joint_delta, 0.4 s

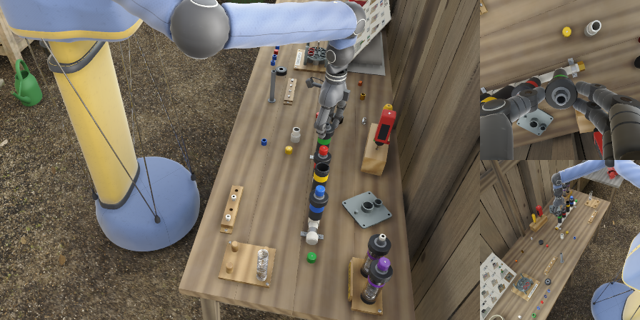R joints 86 42 -98 87 -78 -4 69, 835 -311 188, 1 0 -100, 41 91 1, 45, tips 0 -34 177, 15 34 178, -15 33 178. Torso joints 874. Base. Camera 720 -1337 1019, -11 70 -70, 99 16 0

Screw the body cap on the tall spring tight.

R476502544501473480947485t500512497i500490498m500493499 T497 B500500500
